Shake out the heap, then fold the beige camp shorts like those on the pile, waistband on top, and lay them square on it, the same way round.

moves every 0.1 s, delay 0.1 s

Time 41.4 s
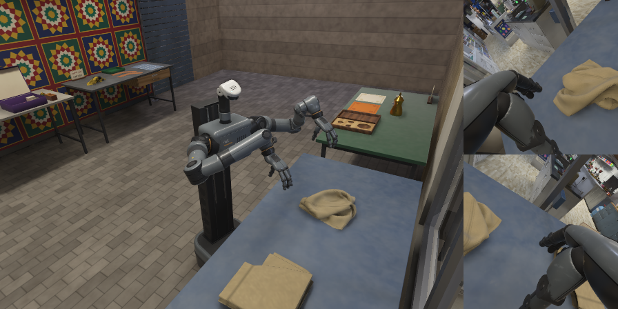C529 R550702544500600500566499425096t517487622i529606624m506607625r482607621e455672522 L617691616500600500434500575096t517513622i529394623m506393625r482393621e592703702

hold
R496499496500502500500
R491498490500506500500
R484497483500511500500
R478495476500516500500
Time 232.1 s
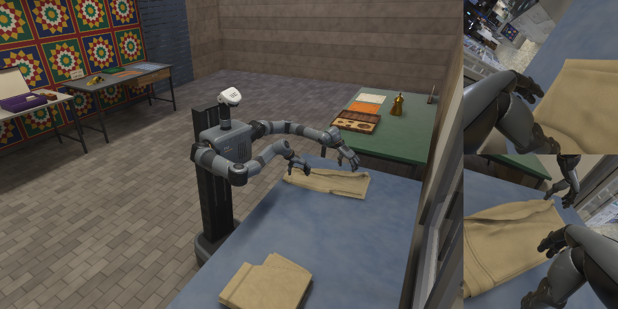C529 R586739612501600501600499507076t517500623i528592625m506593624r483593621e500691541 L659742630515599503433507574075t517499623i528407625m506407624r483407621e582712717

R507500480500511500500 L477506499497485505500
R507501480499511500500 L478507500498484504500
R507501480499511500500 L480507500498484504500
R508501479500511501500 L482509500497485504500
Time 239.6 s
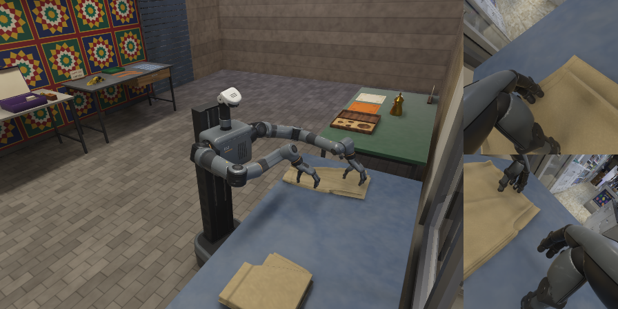C529 R594740591500600501595500468076t517500623i528592625m506593624r483593621e499691541 L667757615482598503415483549075t517499623i528407625m506407624r483407621e595714694

L500503501
L500504501
L500503500
L500502497
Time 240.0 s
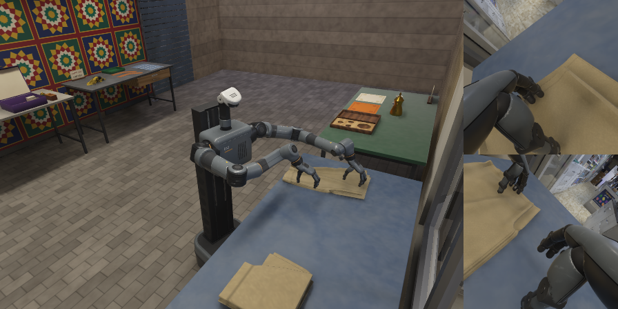C529 R594740591500600501595500468076t517500623i528592625m506593624r483593621e499691541 L667758615482598503415483549075t517499623i528407625m506407624r483407621e595715694

L500500494
L501500493
L501500493
L500500494
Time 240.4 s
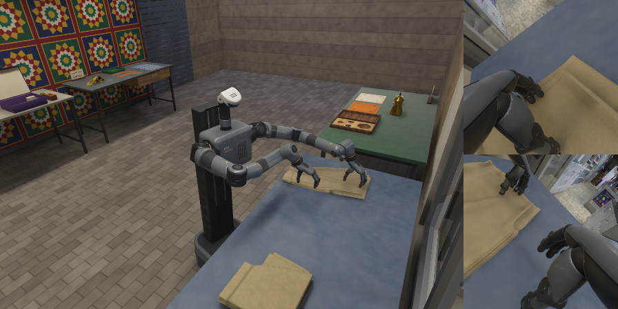C529 R594740591500600501595500468076t517500623i528592625m506593624r483593621e499691541 L667759613482598503415483549075t517499623i528407625m506407624r483407621e595715693

L501499495
L501500497
hold
hold
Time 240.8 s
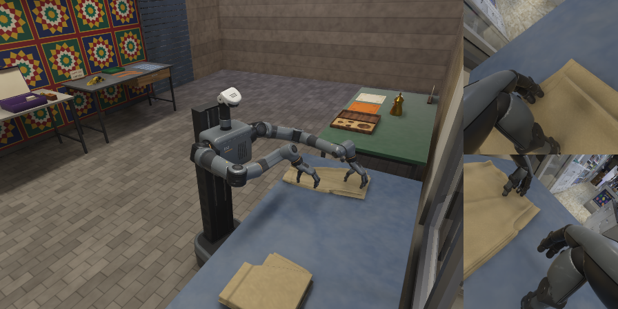C529 R594740591500600501595500468076t517500623i528592625m506593624r483593621e499691541 L667759611482598503415483549075t517499623i528407625m506407624r483407621e596716691

hold
L499501500
L499502500
L500502500
L500501499
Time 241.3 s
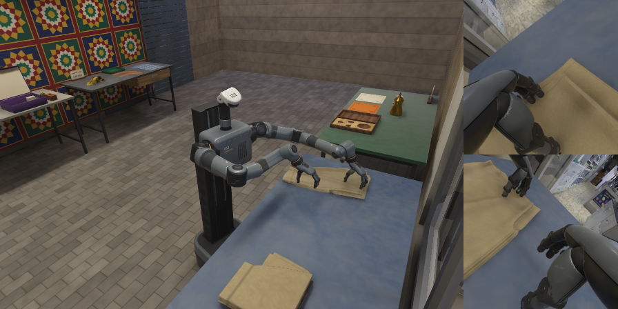C529 R594740591500600501595500468076t517500623i528592625m506593624r483593621e499691541 L667759611482598503415483549075t517499623i528407625m506407624r483407621e596716691

L500500497
L500500495
L500500493
L501500492
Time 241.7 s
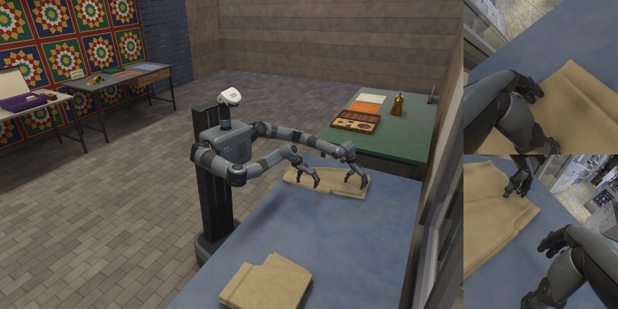C529 R594740591500600501595500468076t517500623i528592625m506593624r483593621e499691541 L667759610482598503415483549075t517499623i528407625m506407624r483407621e596716690

L501500493
L501500495m500499501
L500500497
hold
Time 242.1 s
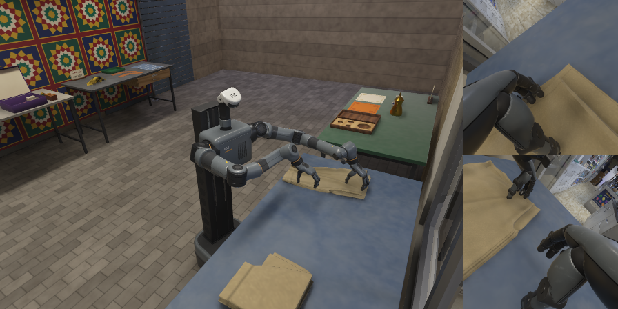C529 R594740591500600501595500468076t517500623i528592625m506593624r483593621e499691541 L668759607482598503415483549075t517499623i528407625m506408625r483407621e597717687

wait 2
L500502500m500498500
L500503500500500501500
Lm500498499
hold
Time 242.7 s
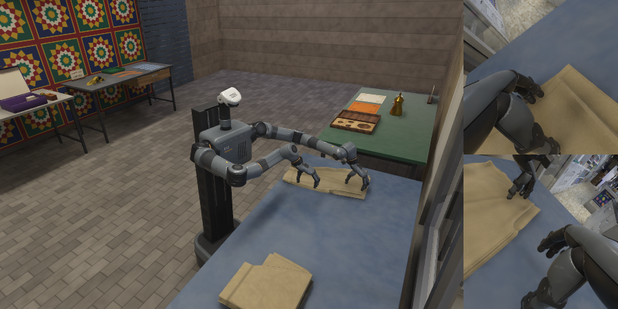C529 R594740591500600501595500468076t517500623i528592625m506593624r483593621e499691541 L668760607482598503415483549075t517499623i528407625m506407625r483407621e597717687

L500503498
L500502496
L499502494
L499502493m500498501
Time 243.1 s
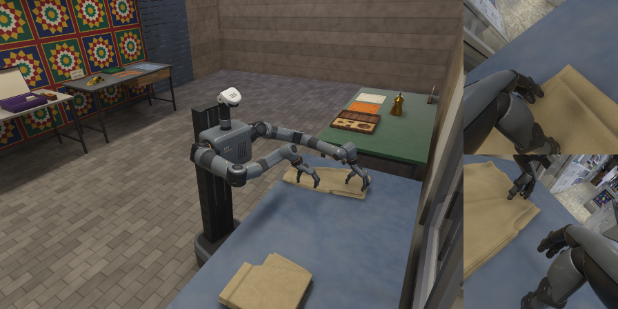C529 R594740591500600501595500468076t517500623i528592625m506593624r483593621e499691541 L668760606482598503415483549075t517499623i528407625m506407624r483407621e597717686

L500502493
L500502494
hold
Lm500497501
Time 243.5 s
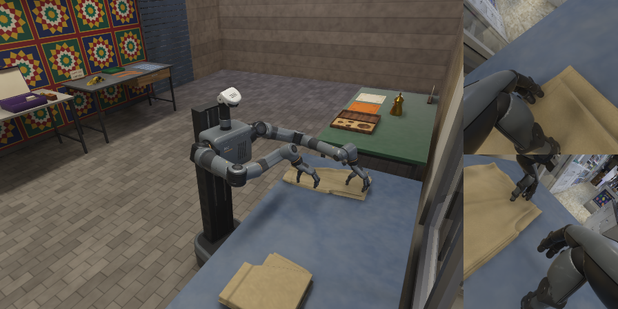C529 R594740591500600501595500468076t517500623i528592625m506593624r483593621e499691541 L668760604482598503415483549075t517499623i528407625m506408624r483407621e597717684

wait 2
L500500499t500494500i499506500m500505500r501506500
L500498499t500489500i499511500m500510500r501511500
L500494499t500491501i500505501m500502500r501506500
L499490500t500499500i500501500m500501500r500501500
